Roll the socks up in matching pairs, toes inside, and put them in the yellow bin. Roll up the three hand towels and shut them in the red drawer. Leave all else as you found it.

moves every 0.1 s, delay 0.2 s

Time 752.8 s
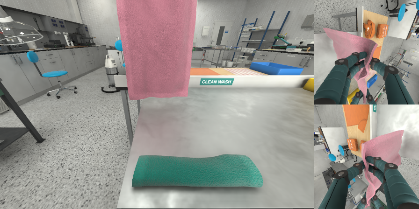C530 R518459350489570570500571429000t500492647i512507648m488505647e587423270 L483460352510570570500429571000t500507647i512493647m488495648e413433275 E500530

B498492500
B497489500
B496486500
B495482500
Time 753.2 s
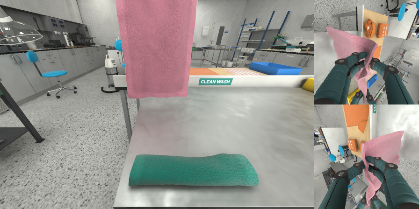C530 R518459350490570570500571429000t500492647i512507648m488505647e587423270 L483460352511570570500429571000t500507647i512493647m488495648e412433275 E500530

B495479500
B494477500
B493475500
B492472500
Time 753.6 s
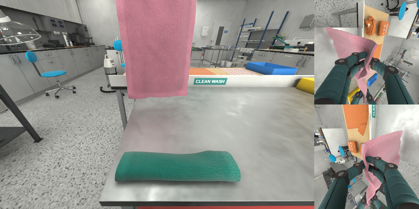C530 R518459350490570570500571429000t500492647i512507648m488505647e586423270 L483460352511570570500429571000t500507647i512493647m488495648e411433275 E500530

B492470500
B492467500
L501500500 B491465500
B490464500
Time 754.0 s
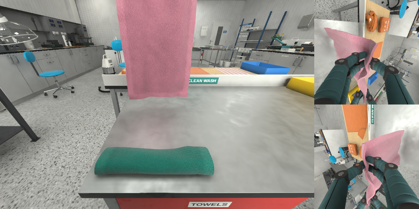C530 R518459350490570570500571429000t500492647i512506648m488505647e586423270 L483460352511570570500429571000t500507647i512493647m488495648e411433275 E500530

B490463500
L500499499 B490462500
B490462500
B490462500
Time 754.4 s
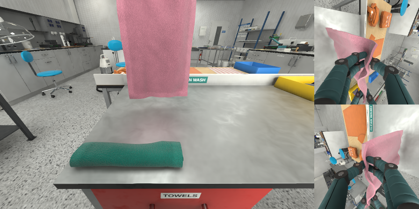C530 R518459350490570570500571429000t500492647i512506648m488505647e585423270 L483460352511570570500429571000t500507647i512493647m488495648e411433275 E500530

B490461500
B489461500
B489462500
B490462500
